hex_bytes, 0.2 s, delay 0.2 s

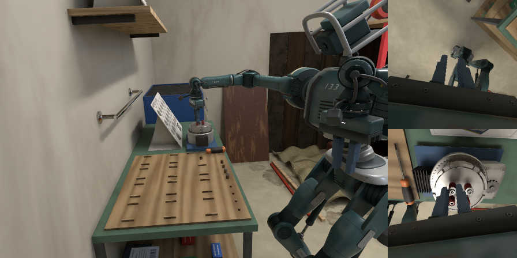R 0 385 1375, 1 100 -1, -31 1 95, 16. L 329 269 519, 1 100 0, -45 1 90, 21. Base. Camera 536, -1 30 95, 100 5 0

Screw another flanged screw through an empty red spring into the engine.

8058028027FD80924EB7B800800800800800800CF1800800800
